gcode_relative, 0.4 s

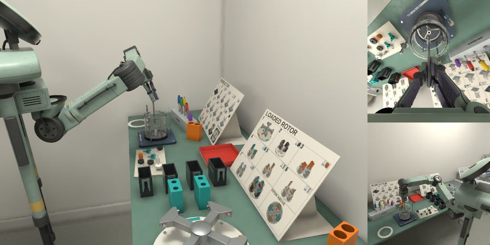R 721 132 232, 27 -33 -91, 77 64 0, 6. Base. Camera 168 -1134 624, 47 81 -36, 86 -51 -3

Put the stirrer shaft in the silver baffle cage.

G91 G1 X1.9 Y0.2 Z-32.7 A0.0 B0.0 C0.0 S0.2
